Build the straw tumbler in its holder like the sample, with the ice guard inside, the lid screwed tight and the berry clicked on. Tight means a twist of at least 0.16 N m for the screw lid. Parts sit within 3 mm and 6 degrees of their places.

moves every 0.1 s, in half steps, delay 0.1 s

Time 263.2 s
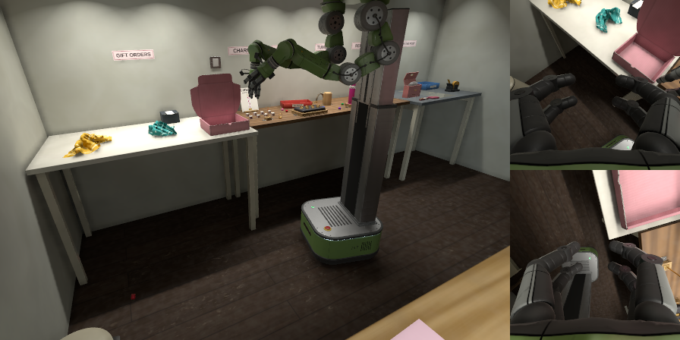C525 R498567661492600498480500598042t519471646i518528646m482529646r482471647e578523677 L495545604427564524532500595053t518535635i518466635m482465634r482535634e613532587

B512517553
B511515548
B510513542
B508511537
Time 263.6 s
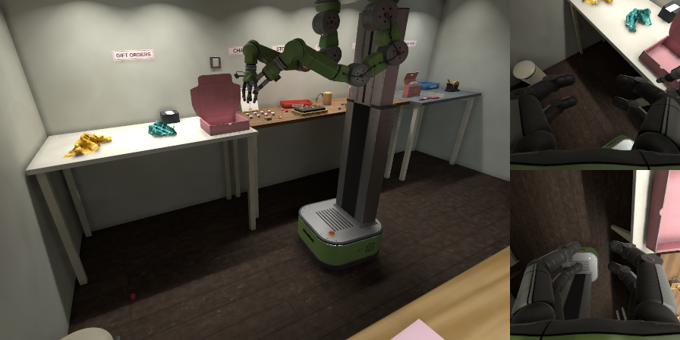C525 R493567627492600497463500593042t519471646i518528646m482529646r482471647e567523655 L499545570424564511514500599053t518535635i518466635m482465634r482535634e619532573

B507510531
B506508525
B505506519
B503504513
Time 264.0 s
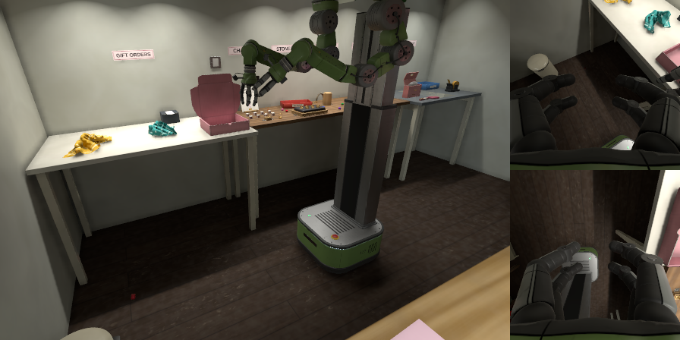C525 R493567610492600496455500589042t519471646i518528646m482529646r482471647e565523645 L504545554423564505506500600053t518535635i518466635m482465634r482535634e623532568

B501502507
B501500502
B504500500
B508500500
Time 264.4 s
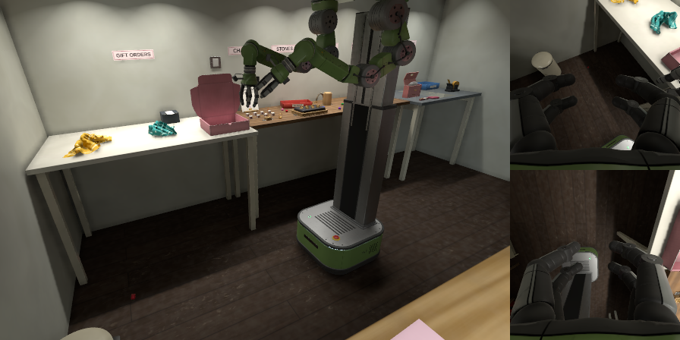C525 R493567606492600496453500588042t519471646i518528646m482529646r482471647e564523644 L505545551423564503504500600053t518535635i518466635m482465634r482535634e623532567

B512499500
B516499500
B521499500
B525499500
